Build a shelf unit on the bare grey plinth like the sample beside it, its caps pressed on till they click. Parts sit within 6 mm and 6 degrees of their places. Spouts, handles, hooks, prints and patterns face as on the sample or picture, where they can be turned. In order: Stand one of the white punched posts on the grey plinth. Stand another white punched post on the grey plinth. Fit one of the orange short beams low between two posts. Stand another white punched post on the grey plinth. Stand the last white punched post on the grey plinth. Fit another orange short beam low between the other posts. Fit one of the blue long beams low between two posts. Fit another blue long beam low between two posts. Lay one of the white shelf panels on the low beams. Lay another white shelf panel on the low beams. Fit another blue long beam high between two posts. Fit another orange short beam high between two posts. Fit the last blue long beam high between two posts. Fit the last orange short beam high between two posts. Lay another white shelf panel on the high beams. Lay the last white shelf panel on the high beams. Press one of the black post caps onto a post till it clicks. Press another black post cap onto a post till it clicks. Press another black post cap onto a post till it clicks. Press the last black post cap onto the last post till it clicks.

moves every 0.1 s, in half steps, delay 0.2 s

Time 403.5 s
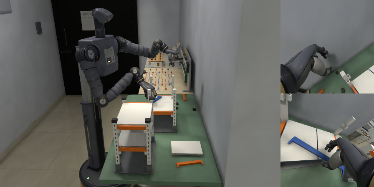C521 R509678681506600500584495446040t515519624i524575625m506574625r490540566l479539560e423672662 L561628724522594475407529524040t515480624i523426625m506426625r490460566l478461560e516625814

R508516497502500510500
R508526499500502510500
R506532499e500498498
R502526500500500502500e495500493
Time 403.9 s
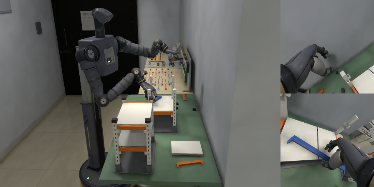C521 R510682681501600501584500445040t515519624i524575625m506574625r490540566l479539560e425672662 L561628724523594475407529524040t515480624i523426625m506426625r490460566l478461560e516625814

R500516498
hold
R500502500
hold
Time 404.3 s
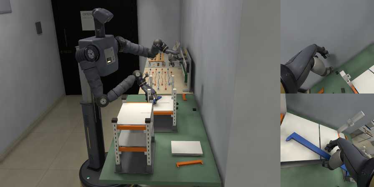C521 R510686680500600501584501445040t515519624i524575625m506574625r490540566l479539560e424672661 L561628724523594475407529524040t515480624i523426625m506426625r490460566l478461560e516625814

hold
Rt500508500i500491500m500492500
Rt500511500i500488500m500488500
Rt500511500i500487500m500488500
Rt500509500i500494500m500495500
Rt500502500i500495500m500496500
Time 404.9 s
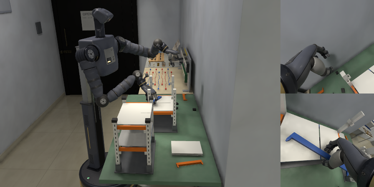C521 R510686681500600501584501445023t515528624i524565626m506565625r490540566l479539560e424672661 L561628724523594475407529524040t515480624i523426625m506426625r490460566l478461560e516625814

Rt500503499i499496499m500497499
Rt501509496i498493497m500494497r500500498l500500498
Rt502516495i498492497m500493496r500500497l501500497
Rr500500497
Rt501516495m500493497r500500497l501501497
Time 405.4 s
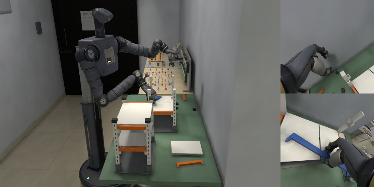C521 R510686681500600501584501445016t515530624i523561625m506561625r490540564l479539558e424672662 L561628724522594475407529524040t515480624i523426625m506426625r490460566l478461560e516625814

Ri499492497r500500497
Rr500500497l500500498
Rr500500497l500500498
R500498500
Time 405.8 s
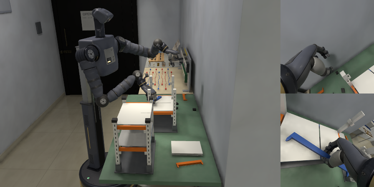C521 R510686681500600501584501445015t515531624i524561625m507561625r490540560l479540555e424672662 L561628724522594475407529524040t515480624i523426625m506426625r490460566l478461560e516625814

R498496500i499492498r500501498l500501498
R500490500
R500482500
R500476500500500498500r499501499l500501499
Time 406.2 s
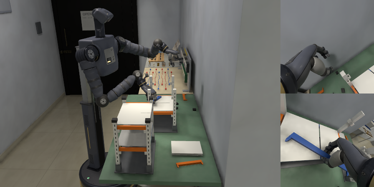C521 R510685681500600501584501445015t515531624i524561625m507561625r491540558l479540553e424672662 L561628724522594475407529524040t515480624i523426625m506426625r490460566l478461560e516625814

R496474501497500492500
R494468499493500483500
R492460501490498473500r500501499
R490450504489498467500
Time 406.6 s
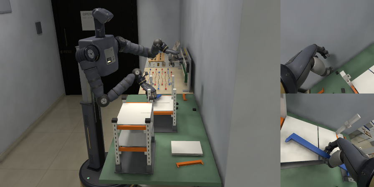C521 R510679680506600498584494446015t515531624i524561625m507561625r490541557l478541552e424672661 L561628724522594475407528524040t515480624i523426625m506426625r490460566l478461560e516625814

R489440506488496465500
R489430506486496464500
R491420506484496464500e497496480
R491418506484496466500e505494481
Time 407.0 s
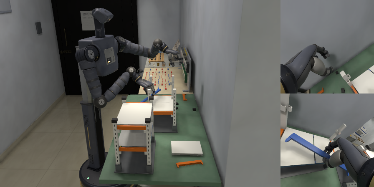C521 R509666681531594489580468450015t515531624i524561625m507561625r490542556l478542551e419673658 L561628724522594475407529524040t515480624i523426625m506426625r490460566l478461560e516625814

R491420506487496468500e505494483
R491426506487496468500e503494483
R493434505484496466500e498494478
R495444507482494466500
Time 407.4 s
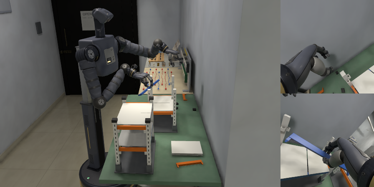C521 R508650682551584482572446456015t515531624i524561625m507561625r490542556l478542551e420671654 L561628724522594475407529524040t515480624i523426625m506426625r490460566l478461560e516625814

R495456505482492466500
R497464505484492466500
R499474504485490468500
R498482502485490468500e476486453
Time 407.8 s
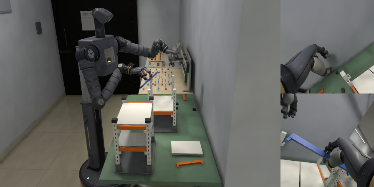C521 R507637683574563475555423468015t515531624i524561625m507561625r490542556l478542551e417670648 L561628724522594475407529524040t515480624i523426625m506426625r490460566l478461560e516625814

R498488502484488466500
R500490502484488466500
R500492502487486468500
R499494504487484470500t503516495r500501499
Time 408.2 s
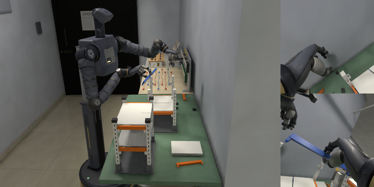C521 R508634684587542475538410481015t515531624i524561625m507561625r490542556l478542551e412667638 L561628724522594475407529524040t515480624i523426625m506426625r490460566l478461560e516625814

R497494505487484470500
R496498503489484469500e494478462
R496502503491484469500
R496506503492486475500
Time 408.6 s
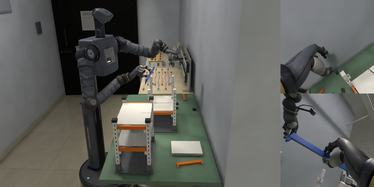C521 R508631685597516484515401495015t516531624i524561625m507561625r490543556l478542551e408663630 L561628724522594475407529524040t515480624i523426625m506426625r490460566l478461560e516625814

R496514503495490481500
R496524501496494488500
R496532501
R496528501
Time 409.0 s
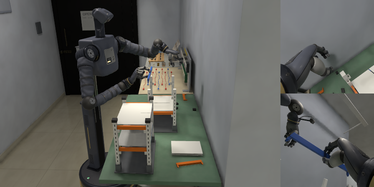C521 R507634686600501491501400500015t516531624i524561625m507561625r490543556l478542551e408660626 L561628724522594475407529524040t515480624i523426625m506426625r490460566l478461560e516625814

R496520501
R498510500
R500504500
hold
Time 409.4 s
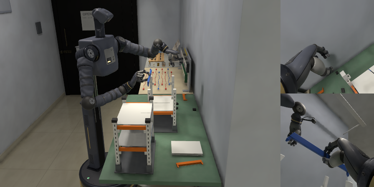C521 R506639686600500492500400500015t516531624i524561625m507561625r490543556l478542551e407661627 L561628724522594475407529524040t515480624i523426625m506426625r490460566l478461560e516625814

hold
R500502498500498500500
R499504496498496500500
R499506494498494500500
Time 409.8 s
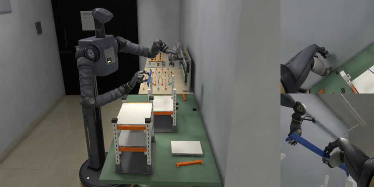C521 R506639686600500492500400500015t516531624i524561625m507561625r490543556l478542551e407661627 L561628724522594475407529524040t515480624i523426625m506426625r490460566l478461560e516625814

R499510492498492500500
R497516494498494500500t501516495
R498522498
R500528500
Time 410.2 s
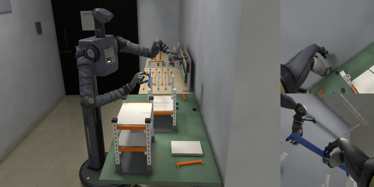C521 R506642684600501497501400502015t516531624i524561625m507561625r490543556l478542551e406658624 L561628724522594475407529524040t515480624i523426625m506426625r490460566l478461560e516625814

R500528502
R500528500
R500528500
R500528500
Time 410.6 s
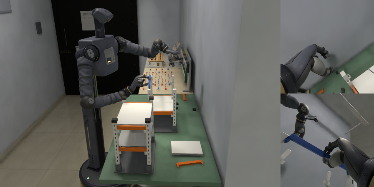C521 R506648685600501497501400502015t515531624i524561625m507561625r490543556l478542551e406659625 L561628724522594475407529524040t515480624i523426625m506426625r490460566l478461560e516625814

R500528500
R498526500
R498524500
R500518500
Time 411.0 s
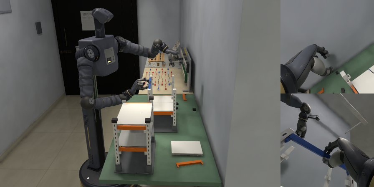C521 R506654685600501497501400502015t515531624i524561625m507561625r490543556l478542551e406660626 L561628724522594475407529524040t515480624i523426625m506426625r490460566l478461560e516625814

R500512500
hold
hold
hold
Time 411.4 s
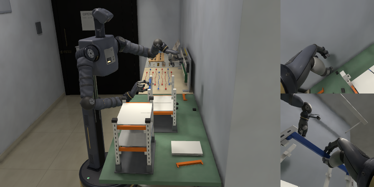C521 R506657685600501497501400502015t516531624i524561626m507560625r490543556l478542551e406661627 L561628724522594475407529524040t515480624i523426625m506426625r490460566l478461560e516625814

R500500498496498503500
R500502498
R500504498496500503500
R500504500494500501500t500516495m499494498
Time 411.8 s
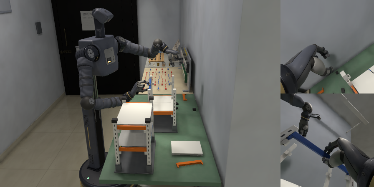C521 R506657684600502498502400503015t516531624i524561626m507560625r490543556l478542551e406660626 L561628724522594475407529524040t515480624i523426625m506426625r490460566l478461560e516625814

hold
hold
R500500500
R500494500
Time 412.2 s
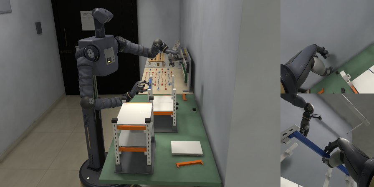C521 R506657684600502498502400506015t517531624i524562626m506561625r490543556l478542551e406660626 L561628724523594475407529524040t515480624i523426625m506426625r490460566l478461560e516625814

R500490500
R500484498
R500482500t499515495m500495498
R498484500498500498500
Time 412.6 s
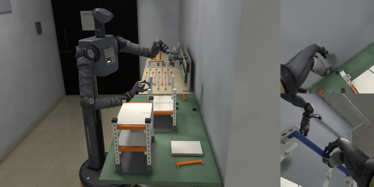C521 R506656684600503497503400506015t516529624i524560625m506559625r490543556l478542551e406660625 L561628724522594475407528524040t515480624i523426625m506426625r490460566l478461560e516625814

R498490500494502501500
R500496498494502503500
R500502500t498518495i500494498m500498499
R498508500498500500500
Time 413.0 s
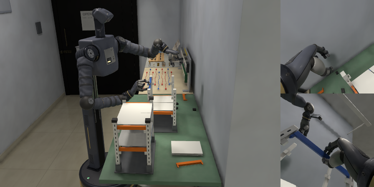C521 R506655684600504497504400508016t516529624i524560625m506558624r490543556l478542551e405659625 L561628724522594475407528524040t515480624i523426625m506426625r490460566l478461560e516625814

R498512500
R498510500
R500506500
hold
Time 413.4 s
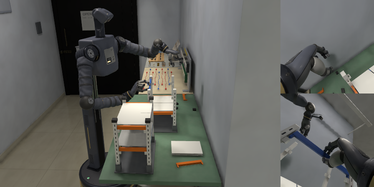C521 R506656684600504496504400509015t516531624i525561626m506560625r490543556l478542551e405659625 L561628724523594475407529524040t515480624i523426625m506426625r490460566l478461560e516625814

hold
hold
R500496498
R500492498
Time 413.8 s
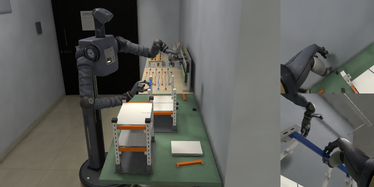C521 R506657684600504496504400509015t516531624i525561626m506560625r490543556l478542551e405659625 L561628724522594475407529524040t515480624i523426625m506426625r490460566l478461560e516625814

R500488500
R500486500
R500488498500498498500
R500494498497494496500i498492497m499494498
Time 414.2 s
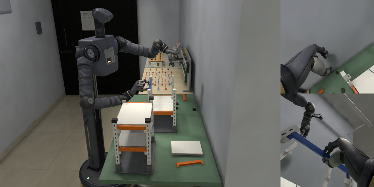C521 R506654684600504497504400509015t515531624i525561626m506561625r490543556l478542551e405659625 L561628724522594475407529524040t515480624i523426625m506426625r490460566l478461560e516625814

R502500498497492496500
R504504497498494498500
R502508498498496498500
R500512498
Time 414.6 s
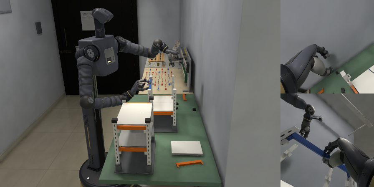C521 R507654684600502501502401510015t515531624i524561625m505561625r490543556l478542551e406658623 L561628724523594475407529524040t515480624i523426625m506426625r490460566l478461560e516625814

R500512498
R500508498
hold
R498502498
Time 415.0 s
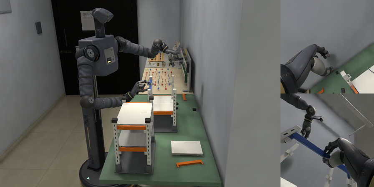C521 R507656684600501502501401511015t515531624i524562625m505561625r490543556l478542551e406658623 L561628724522594475407529524040t515480624i523426625m506426625r490460566l478461560e516625814

hold
hold
R500496498
R500492498
R500488500
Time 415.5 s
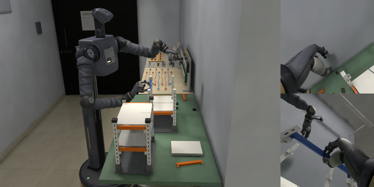C521 R507656684600502502501401511015t515531624i524562625m505560625r490543556l478542551e406658623 L561628724522594475407529524040t515480624i523426625m506426625r490460566l478461560e516625814

R498486500
R496490499502496498500
R491496497502492498500
R494506499
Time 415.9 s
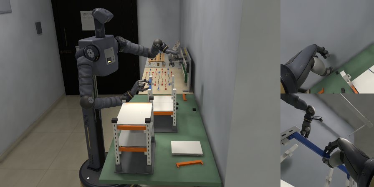C521 R506654684600501503500400510015t515531624i524561625m505561625r490543556l478542551e406657622 L561628724522594475407529524040t515480624i523426625m506426625r490460566l478461560e516625814

R498512498
R500512500
R500508500
hold
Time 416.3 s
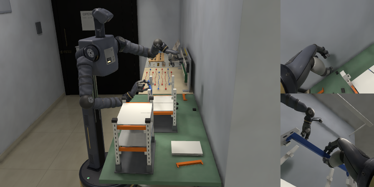C521 R506656684600501505500400510015t514531624i524561625m505561625r490543556l478542551e406657622 L561628724522594475407529524040t515480624i523426625m506426625r490460566l478461560e516625814

R500502498
hold
hold
R500496498
R500492498
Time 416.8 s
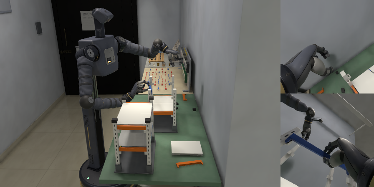C521 R506657684600500505500401510015t514531624i524561625m505561626r490543556l478542551e406657622 L561628724523594475407529524040t515480624i523426625m506426625r490460566l478461560e516625814

R500488500
R500486500
R500490500502502500500
R500496502506504499500t502515495
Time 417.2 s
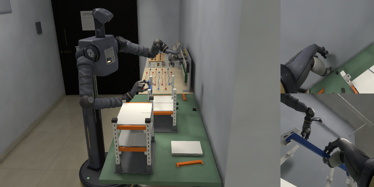C521 R506655684600501505500400510015t514531624i524561625m505561626r490543556l478542551e406657622 L561628724522594475407529524040t515480624i523426625m506426625r490460566l478461560e516625814

R501498506508506497500
R501500506508508497500
R501500506508508499500
R501500504508508499500
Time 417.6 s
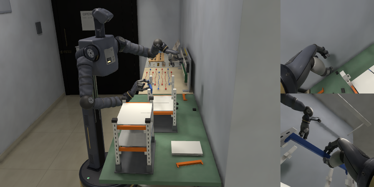C521 R506654684600499501499400506015t513531624i524561625m505561626r490543556l478542551e406659625 L561628724522594475407529524040t515480624i523426625m506426625r490460566l478461560e516625814

R500500502508506499500
R500502502508506499500e508506511
R500508502t503516495m500492497
R500512502
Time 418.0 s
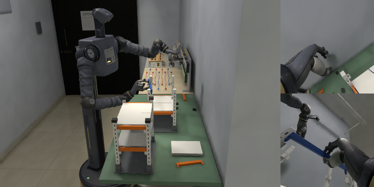C521 R506654685600498496498400500015t513531624i524561625m505561626r490543556l478542551e407661628 L561628724522594475407529524040t515480624i523426625m506426625r490460566l478461560e516625814

R498512500
R498508500
hold
R500502500
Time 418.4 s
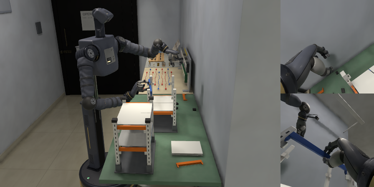C521 R506657685600498495498400499015t514531624i524561625m506561626r490543556l478542551e408662629 L561628724522594475407529524040t515480624i523426625m506426625r490460566l478461560e516625814

hold
hold
R498496500
R498492500
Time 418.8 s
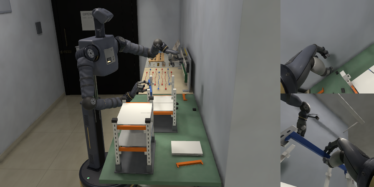C521 R506657685600498495498400499015t514531624i524561625m506561626r490543556l478542551e408662629 L561628724522594475407529524040t515480624i523426625m506426625r490460566l478461560e516625814

R500488500t504516495
R502488500
R502490500502502500500
R502492500502506498500
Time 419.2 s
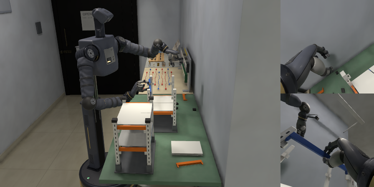C521 R506655685600498495498400499015t515531624i524561625m506561626r490543556l478542551e408662629 L561628724523594475407529524040t515480624i523426625m506426625r490460566l478461560e516625814

R502496502500508498500
R502500502500510498500
R502502502500508498500
R502504500500506500500
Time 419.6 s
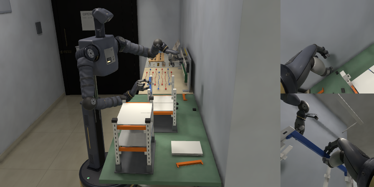C521 R507654685600497491497400499015t516531624i524561625m506561626r490543556l478542551e408663631 L561628724522594475407529524040t515480624i523426625m506426625r490460566l478461560e516625814

R502508500500504500500
R500512500
R498510500
R498508500
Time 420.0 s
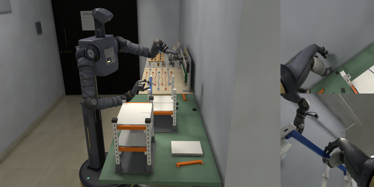C521 R508655685599496487496400499015t515531624i524561625m506561626r490543556l478542551e409664633 L561628724522594475407529524040t515480624i523426625m506426625r490460566l478461560e516625814

hold
R500502500
hold
hold
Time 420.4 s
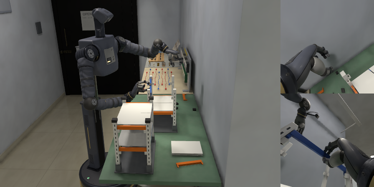C521 R507657685599497487496400499015t516531624i524561625m506561626r490543556l478542551e409664633 L561628724522594475407529524040t515480624i523426625m506426625r490460566l478461560e516625814

R500494500
R500490500
R500488500
R498486500t501516495i498493498m500493496
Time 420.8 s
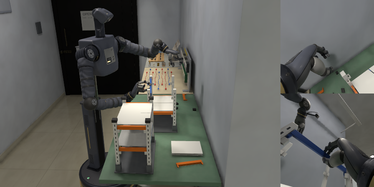C521 R508656685599497487496400499015t516531624i524561625m506560626r490543556l478542551e409664633 L561628724522594475407529524040t515480624i523426625m506426625r490460566l478461560e516625814

R494490501498502502500
R490494502495504505500
R488498502495504505500
R490500502495502505500
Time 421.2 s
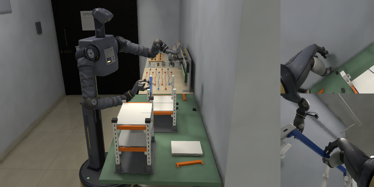C521 R507654685599498486498400500015t516531624i524561625m506560625r490543556l478542551e407664632 L561628724522594475407529524040t515480624i523426625m506426625r490460566l478461560e516625814

R494506501496502503500
R498512500
R500512500
R500510500
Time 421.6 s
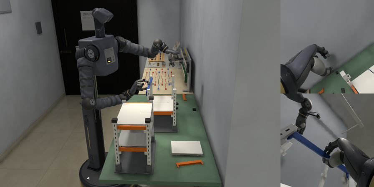C521 R505655685599500484500400503015t516531624i523561625m506560625r490543556l478542551e406664632 L561628724523594475407529524040t515480624i523426625m506426625r490460566l478461560e516625814

hold
hold
hold
R500496500
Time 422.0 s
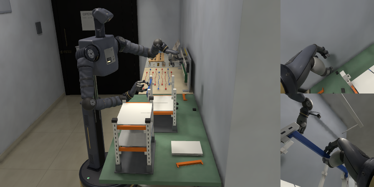C521 R505657685599500484500400503015t516531624i523561625m506560625r490543556l478542551e406664632 L561628724522594475407529524040t515480624i523426625m506426625r490460566l478461560e516625814

R500490498
R500486498
R500482498
R500484498t500516495
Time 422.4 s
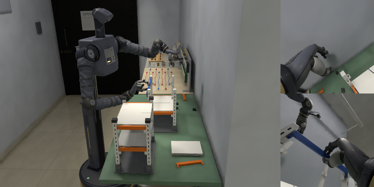C521 R505655685599500484500400503015t516531624i523561625m506560625r490543556l478542551e406664632 L561628724522594475407529524040t515480624i523426625m506426625r490460566l478461560e516625814

R500488498
hold
hold
hold
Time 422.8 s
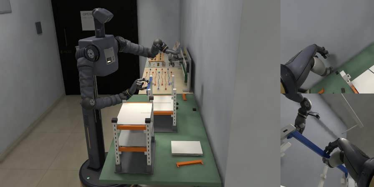C521 R505653685599500484500400503015t515531624i523561625m506560625r490543556l478542551e406664631 L561628724522594475407529524040t515480624i523426625m506426625r490460566l478461560e516625814

R500500500498498500500
R500502498498496500500
R500504498498496500500
R502504498496496501500
